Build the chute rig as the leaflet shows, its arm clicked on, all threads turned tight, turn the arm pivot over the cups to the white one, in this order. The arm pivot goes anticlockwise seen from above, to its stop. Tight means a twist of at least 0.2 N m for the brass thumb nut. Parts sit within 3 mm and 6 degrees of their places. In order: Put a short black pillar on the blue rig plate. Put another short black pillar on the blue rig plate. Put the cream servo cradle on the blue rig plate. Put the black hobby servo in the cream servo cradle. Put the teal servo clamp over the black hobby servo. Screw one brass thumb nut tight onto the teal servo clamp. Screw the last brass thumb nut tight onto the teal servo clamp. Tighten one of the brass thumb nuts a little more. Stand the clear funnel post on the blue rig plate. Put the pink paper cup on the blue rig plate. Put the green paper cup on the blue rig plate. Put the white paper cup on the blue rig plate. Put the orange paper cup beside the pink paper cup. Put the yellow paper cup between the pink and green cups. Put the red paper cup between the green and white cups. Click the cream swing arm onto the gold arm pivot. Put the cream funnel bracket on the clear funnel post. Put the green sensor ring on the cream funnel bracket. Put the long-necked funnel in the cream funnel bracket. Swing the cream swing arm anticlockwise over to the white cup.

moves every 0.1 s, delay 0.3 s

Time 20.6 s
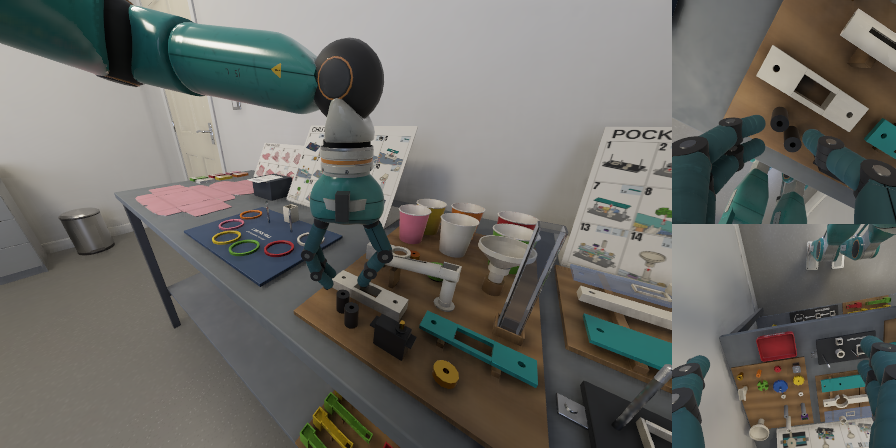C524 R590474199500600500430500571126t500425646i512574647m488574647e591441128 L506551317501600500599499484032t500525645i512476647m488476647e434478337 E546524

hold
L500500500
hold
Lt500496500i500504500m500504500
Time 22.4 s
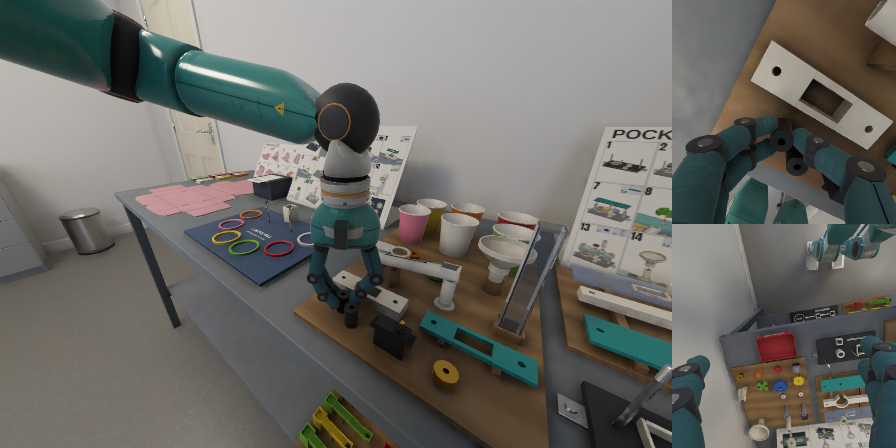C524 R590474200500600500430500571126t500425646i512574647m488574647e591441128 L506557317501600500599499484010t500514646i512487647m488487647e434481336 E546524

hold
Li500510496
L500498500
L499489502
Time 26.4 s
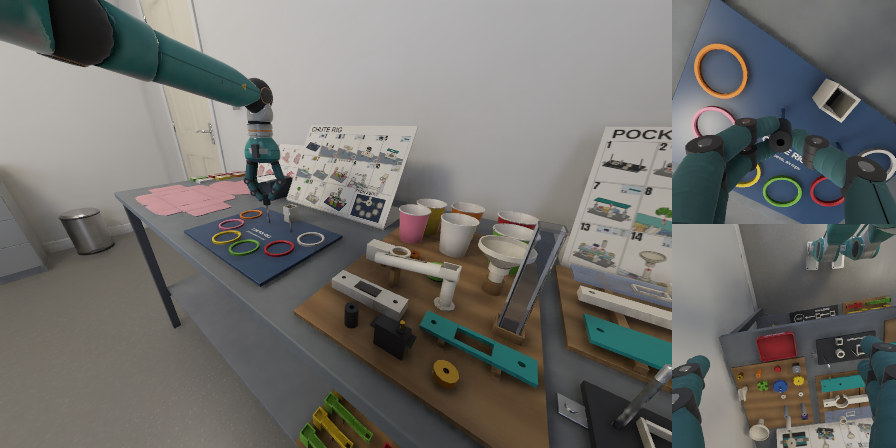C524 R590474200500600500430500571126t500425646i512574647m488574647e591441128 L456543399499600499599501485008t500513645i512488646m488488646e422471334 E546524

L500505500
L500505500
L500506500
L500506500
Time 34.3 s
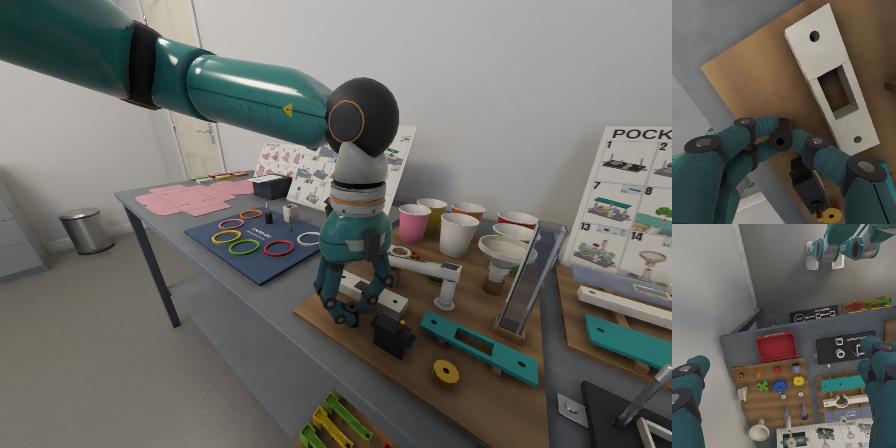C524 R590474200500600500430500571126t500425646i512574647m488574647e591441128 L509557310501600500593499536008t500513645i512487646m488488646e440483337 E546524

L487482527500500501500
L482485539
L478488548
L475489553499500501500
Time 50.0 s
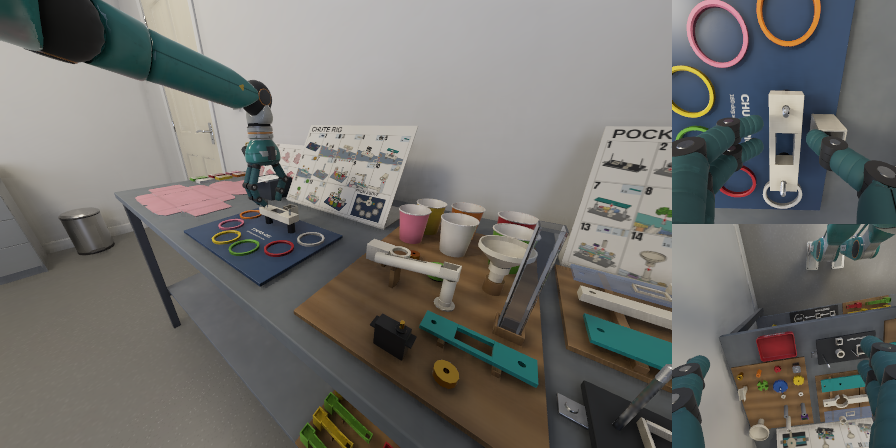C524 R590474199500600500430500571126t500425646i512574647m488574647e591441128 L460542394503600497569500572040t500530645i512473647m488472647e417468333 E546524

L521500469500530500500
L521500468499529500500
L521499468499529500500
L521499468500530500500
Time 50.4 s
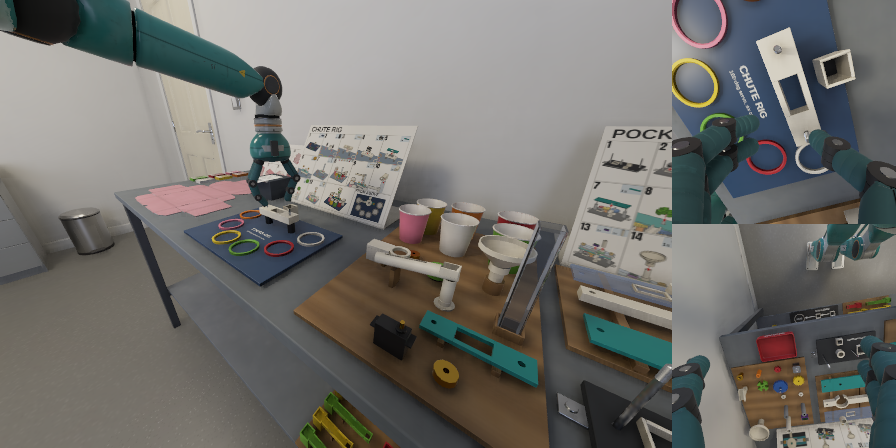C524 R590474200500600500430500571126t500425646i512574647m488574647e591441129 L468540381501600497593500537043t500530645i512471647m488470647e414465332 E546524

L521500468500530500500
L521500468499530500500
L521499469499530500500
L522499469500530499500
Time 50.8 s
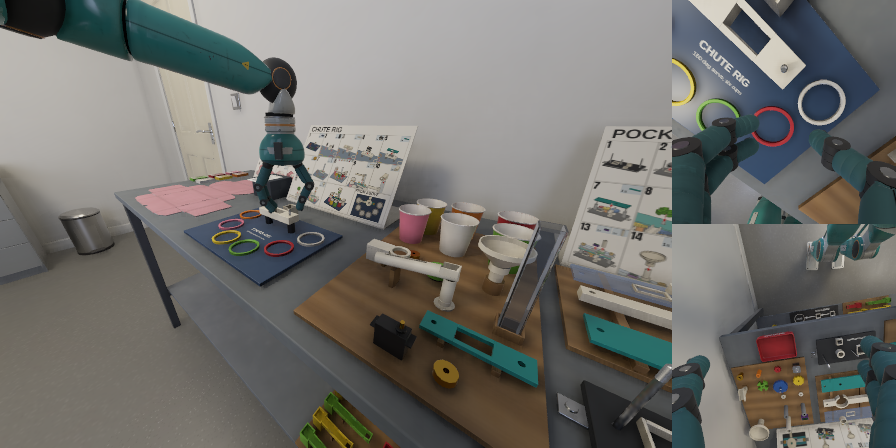C524 R590474200500600500430500571126t500425646i512574647m488574647e591441129 L477539366499600498600501492043t500530645i512471647m488470647e414465331 E546524

L521500468500530499500e509500503
L521500467499529500500
L521499468500529500500
L521501468500530500500
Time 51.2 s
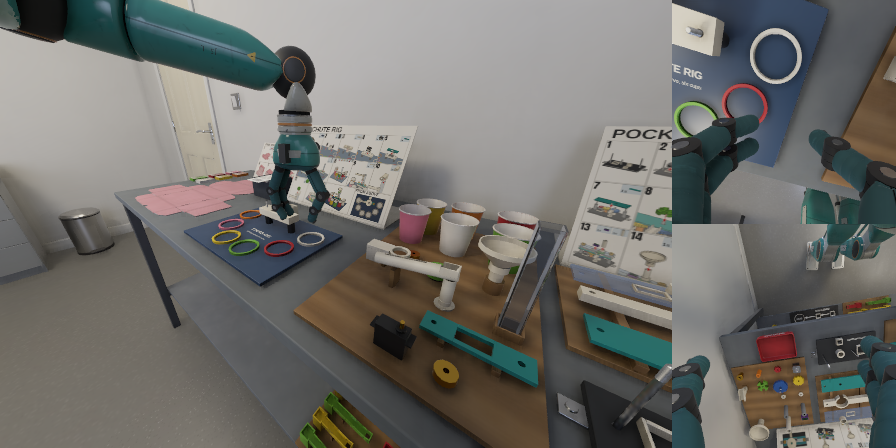C524 R590474200500600500430500571126t500425646i512574647m488574647e591441128 L487539352499600499585501448043t500530645i512471647m488470647e417466333 E546524

L521499469500530499500
L521499468499530500500
L521500468499530500500
L521500468500529499500
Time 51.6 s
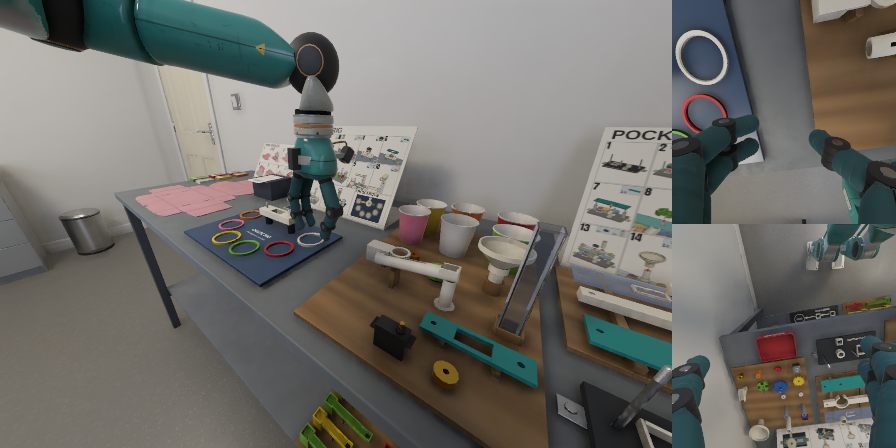C524 R590475200500600500430500571126t500425646i512574647m488574647e591441128 L496539338498600500553501415043t500530645i512471647m488470647e424469335 E546524

L520500468500529499500
L521499468500530500500
L521499468499530500500
L521500469499530499500e529505502
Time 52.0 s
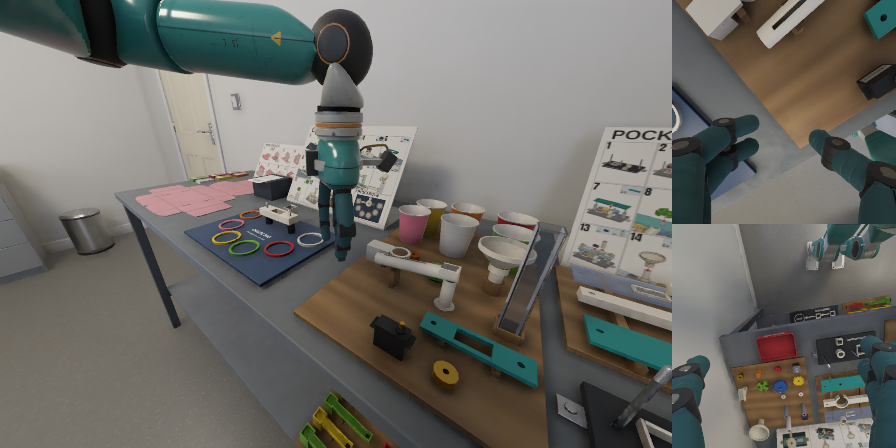C524 R590475200500600500430500571126t500425646i512574647m488574647e591441128 L505539323499600501510501400043t500530645i512471647m488470647e433473337 E546524

L520500469500529499500
L518500472500526500500
L515501477499521500500
L510508485499514500500
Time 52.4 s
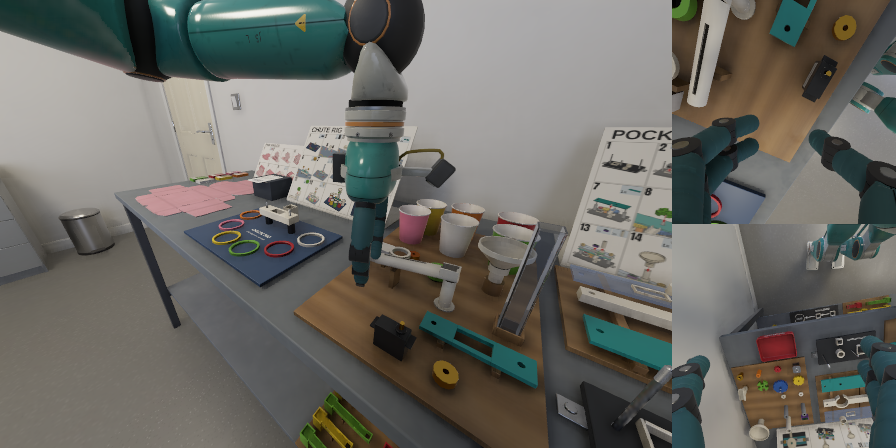C524 R590475200500600500430500571126t500425646i512574647m488574647e591441129 L514539309500600501464501407043t500530645i512471647m488470647e446476338 E546524

L505514492500508500500
L502510497
hold
L500500500
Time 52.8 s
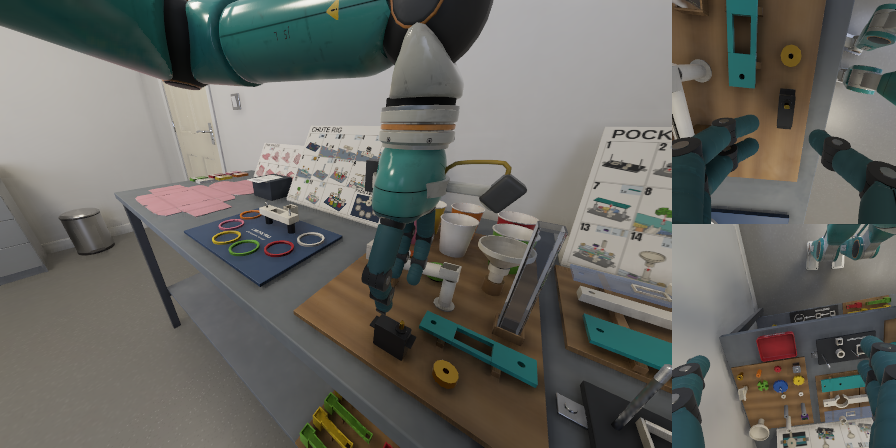C524 R590474200500600500430500571126t500425646i512574647m488574647e591441129 L520541301500600500439500421043t500530645i512471647m488470647e454479337 E546524

hold
L500502500t500497500i500503500m500503499
L500508501t500495499i500504499m500505499
L500514501t500498500i500502500m500503500
L499517500t500495499i500504499m500505499
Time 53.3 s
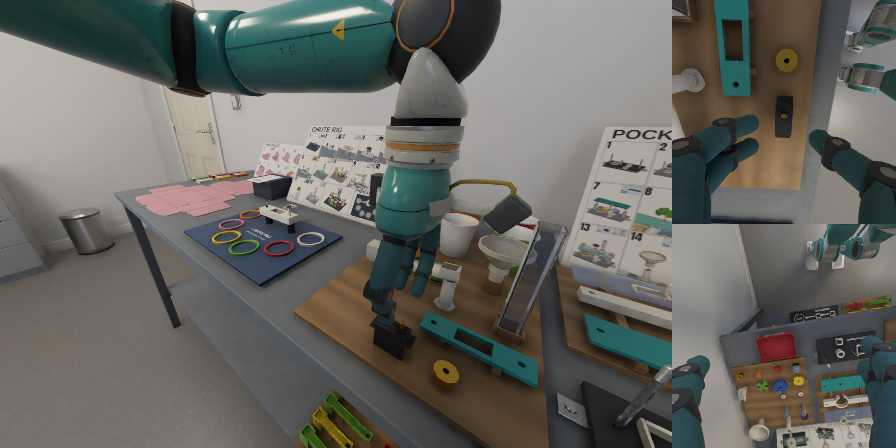C524 R590474200500600500430500571126t500425646i512574647m488574647e591441128 L520543300500600501438501421043t500530645i512471647m488470647e455480337 E546524

L500518500t500501500i500500501m500499500
L500517500m500499500
L500514500t500502501
hold
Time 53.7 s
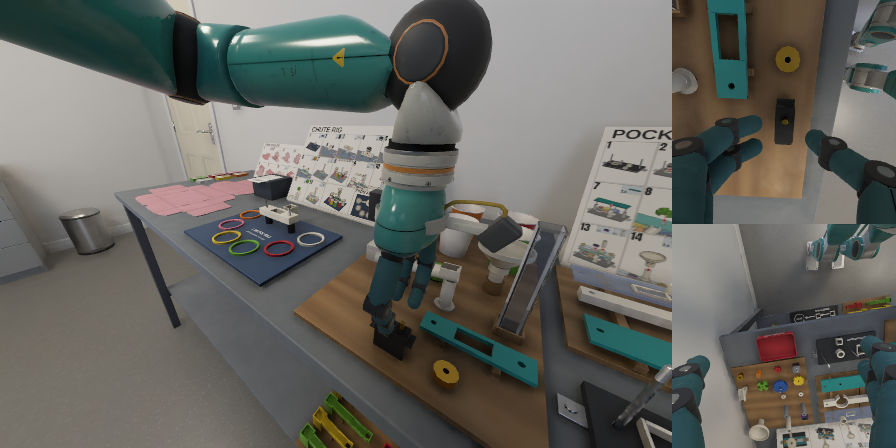C524 R590474200500600500430500571126t500425646i512574647m488574647e591441128 L520549300500600500439500421035t500526645i512474646m488475646e454484336 E546524

L500502500
L500500500
hold
Lt500496500i500505500m500504500
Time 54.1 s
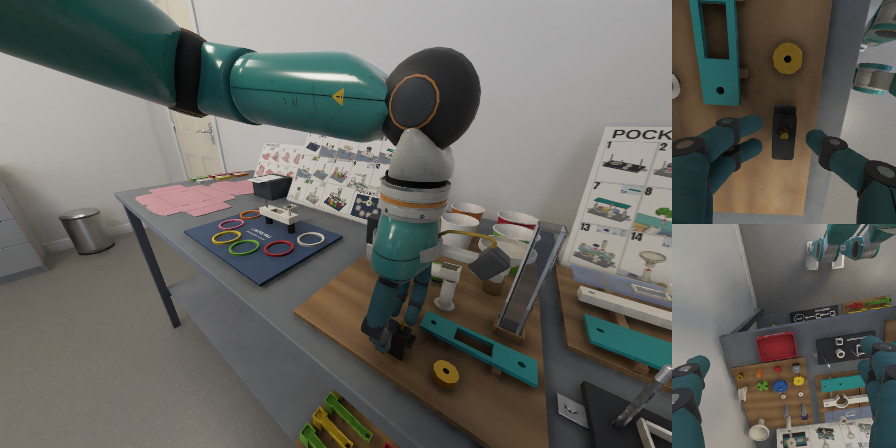C524 R590474199500600500430500571126t500425646i512574647m488574647e591441128 L520554300500600501439501421038t500528646i512473647m488473646e454486336 E546524

Lt500495500i500506500m500505500
Lt500495500i500506500
Lt500495500i500506499m500505500
Lt500495500i500506499m500505500
Lt500495500i500506500
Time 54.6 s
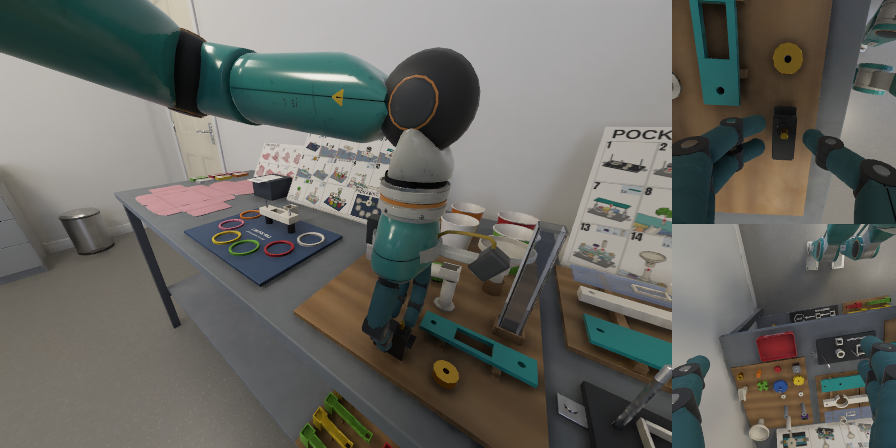C524 R590474200500600500430500571126t500425646i512574647m488574647e591441128 L520554300500600501439501421029t500524646i512478647m488477646e454486336 E546524

Lt500495500i500505500m500505500
Lt500495500i500505500m500505500
Lt500500499i500500499
Lt500495498i500504498m500503499
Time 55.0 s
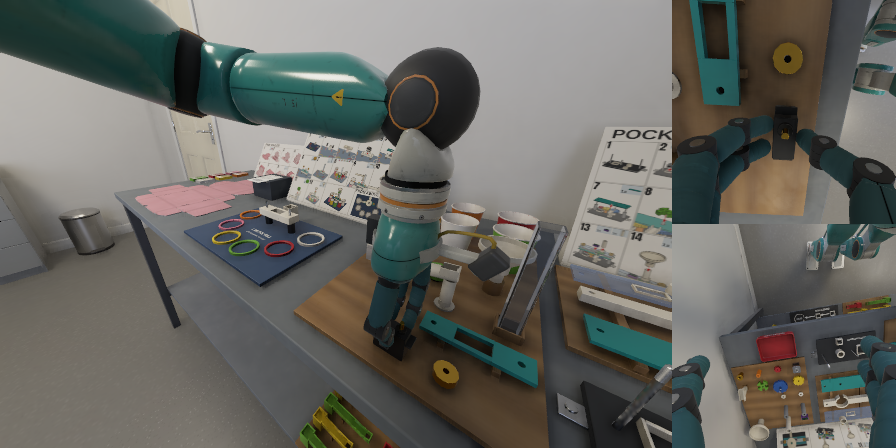C524 R590474200500600500430500571126t500425646i512574647m488574647e591441128 L520554300500600501439501421019t500518646i512484647m488482646e454486336 E546524

Lt500485494i500511496m500509496
Lt500476489i500518493m500516493
Lt500474487i500520492m500518492
hold
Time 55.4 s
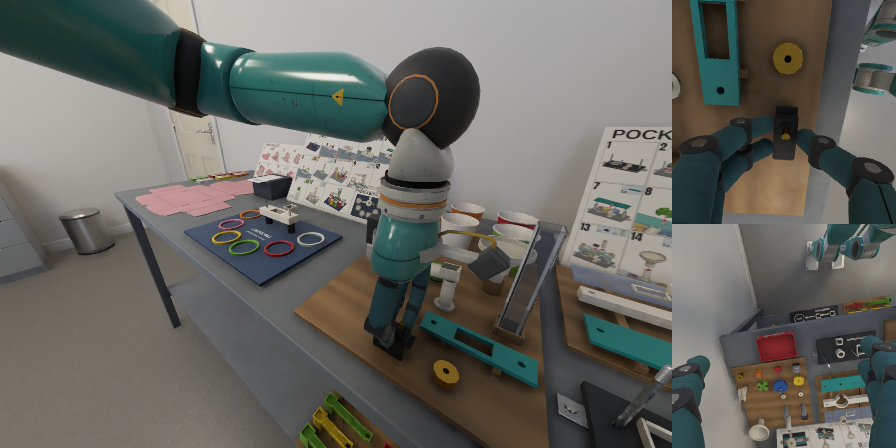C524 R590474200500600500430500571126t500425646i512574647m488574647e591441128 L520554300500600501439501421016t500517645i512485646m488484646e454486336 E546524

Lt500476488m500519492
Li500520491
hold
L499498500
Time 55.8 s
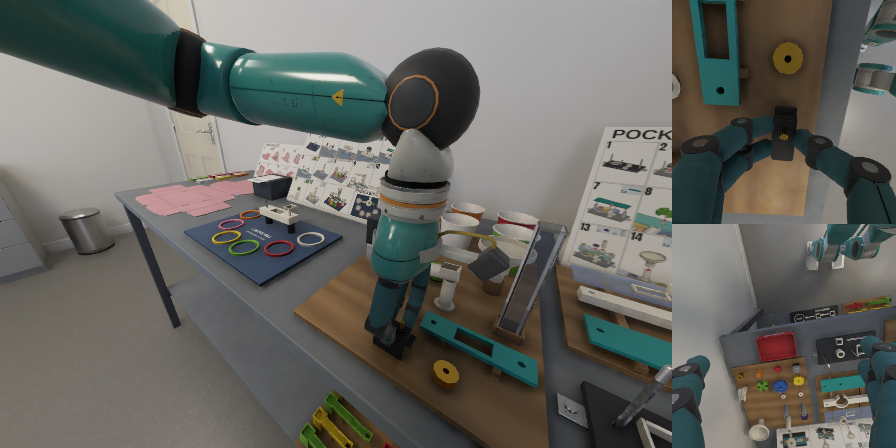C524 R590474200500600500430500571126t500425646i512574647m488574647e591441128 L520554300500600501439501421014t500516645i512485646m488484646e454486336 E546524

L498491502500498500500
L496485505500495500500
L490488510500489500500
L483493514500482500500
L478495519500477500500
L475495523500473500500
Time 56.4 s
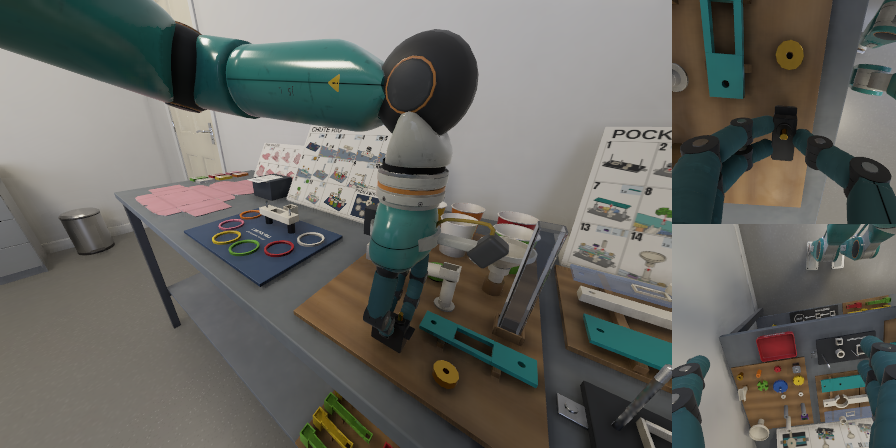C524 R590474199500600500430500571126t500425646i512574647m488574647e591441128 L518550302500600501443501418014t500516645i512485646m488484646e451482337 E546524

L472495524500470500500
L472495525500469501500
L472495526500470501500
L472495526500470500500
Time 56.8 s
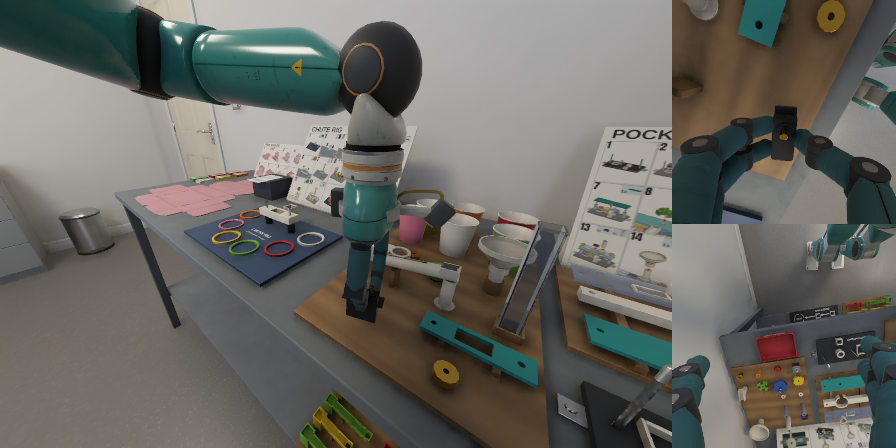C524 R590474200500600500430500571126t500425646i512574647m488574647e591441128 L508548311500600500477500403014t500516645i512485646m488484646e436478337 E546524

L472495525501470500500
L472494525500470501500
L472494525500469501500e475479491
L473495525500469500500
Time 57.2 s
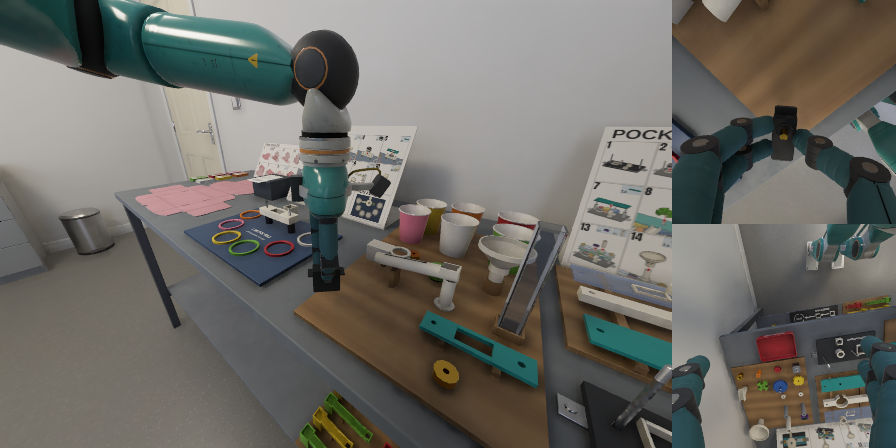C524 R590474200500600500430500571126t500425646i512574647m488574647e591441128 L496545322500600500524500403014t500516645i512485646m488484646e422471334 E546524

L472495525500470500500
L472494526500470501500
L472495525500470501500
L473495526501470500500
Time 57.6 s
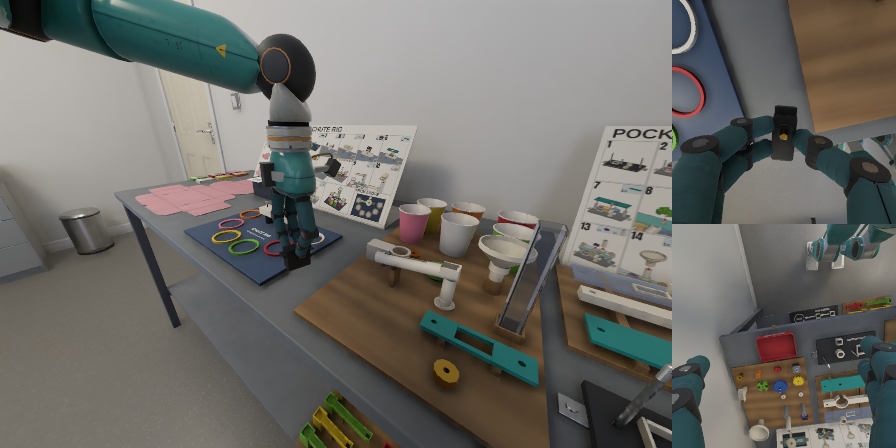C524 R590474200500600500430500571126t500425646i512574647m488574647e591441129 L484543333499600499566500425014t500516645i512485646m488484646e411463330 E546524

L476494528501470500500
L479494529500470501500
L482495532500470501500
L486495534500470500500
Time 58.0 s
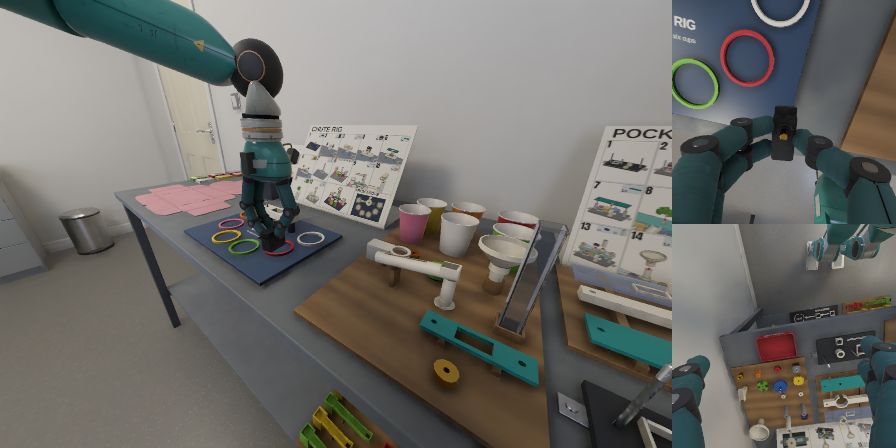C524 R590474200500600500430500571126t500425646i512574647m488574647e591441128 L472540345499600499593501463014t500516645i512485646m488484646e404456325 E546524

L490495537501470500500
L494495539501470501500
L498495541501470501500
L500495543501470500500
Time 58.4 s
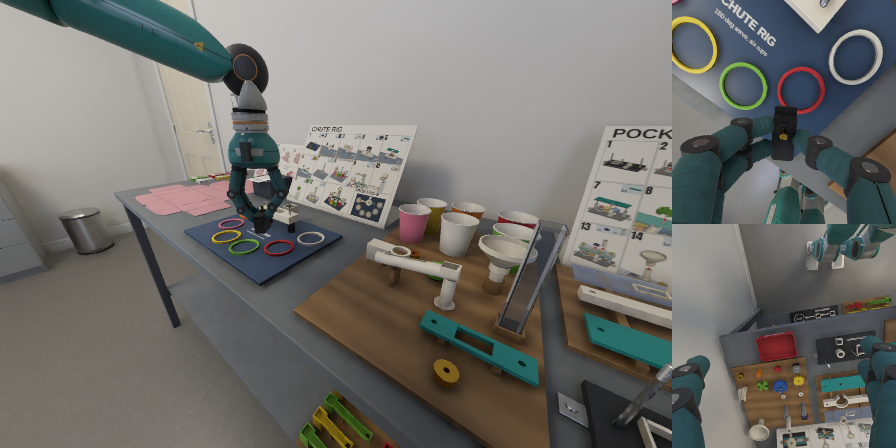C524 R590474200500600500430500571126t500425646i512574647m488574647e591441129 L464538360499600498600501509014t500516645i512485646m488484646e404457325 E546524

L501496542501471500500
L502496539501473500500e523512512
L502497532501477501500e523509510
L501500525501483501500e519508508
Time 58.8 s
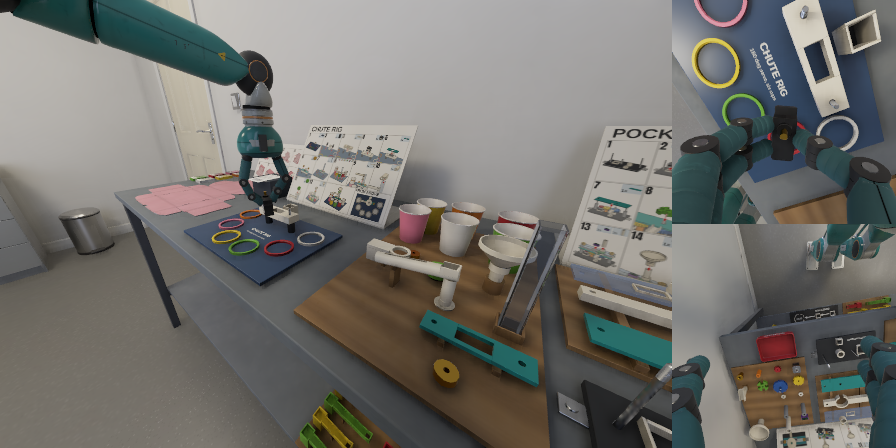C524 R590474200500600500430500571126t500425646i512574647m488574647e591441129 L464536378500600498585501553014t500516645i512485646m488484646e411463330 E546524

L501509515501490500500
L500516506500496500500
L499509502501499500500
hold
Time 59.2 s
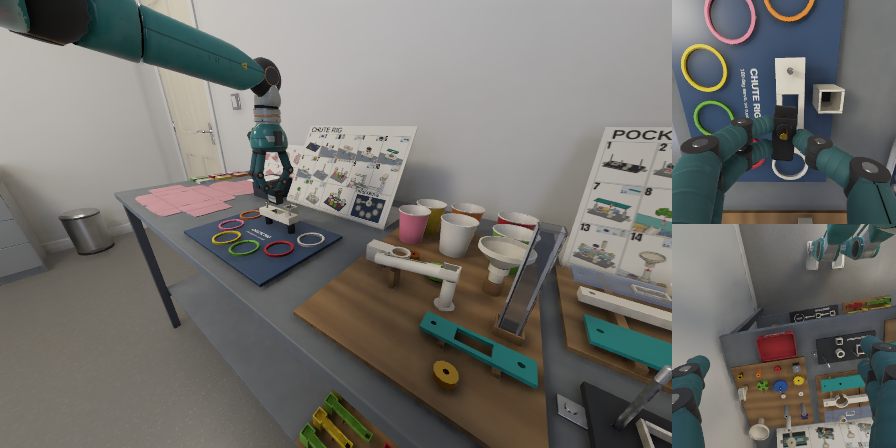C524 R590475199500600500430500571126t500425646i512574647m488574647e591441129 L465536391500600497565502576014t500516645i512485646m488484646e420468334 E546524

L500500500t500477489m500519491
hold
hold
L501502499500499501500
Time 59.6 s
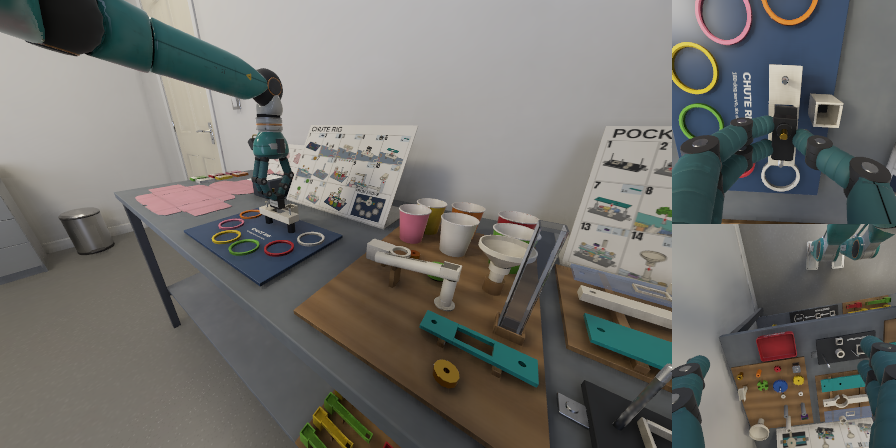C524 R590474199500600500430500571126t500425646i512574647m488574647e591441128 L465539392500600498563501578014t500516645i512485646m488484646e420468334 E546524

L501504498499497501500
L501505498499498501500
L500505499
L500505500
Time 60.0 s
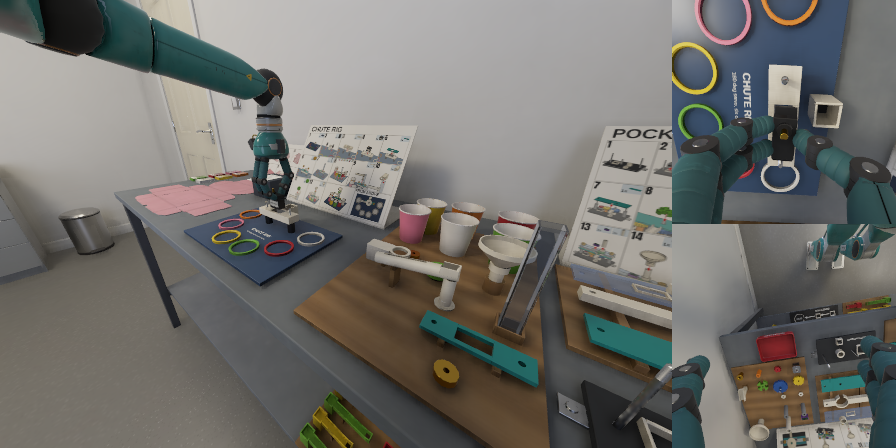C524 R590474199500600500430500571126t500425646i512574647m488574647e591441128 L465540392499600498562502578014t500516645i512485646m488485646e421469334 E546524

L500505500
L500505500
L500506500
L500506500
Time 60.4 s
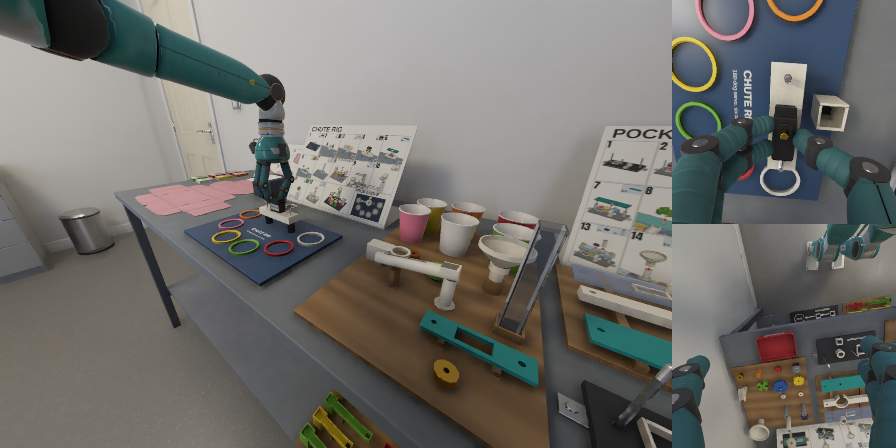C524 R590474200500600500430500571126t500425646i512574647m488574647e591441129 L465542391499600497561503579014t500516645i512485646m488485646e421470334 E546524

L500505500
L500505500
L500506500
L500506500
